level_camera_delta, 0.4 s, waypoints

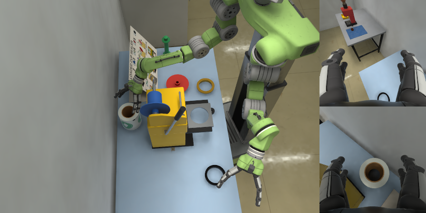R -288 1438 817, -50 70 -52, -72 0 70, 126, tips 19 -74 147, 18 74 146, -18 74 147, -18 -74 147. L 216 1135 249, -37 59 -72, -89 0 45, 126, tips 18 74 147, 18 -74 147, -18 -74 147, -18 74 147. Base. Camera 1667, -6 87 48, 100 7 0

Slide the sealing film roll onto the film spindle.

R500517500500500500500t500500500m500500499r500500499 L501500500500500501500m500500500 B500500500
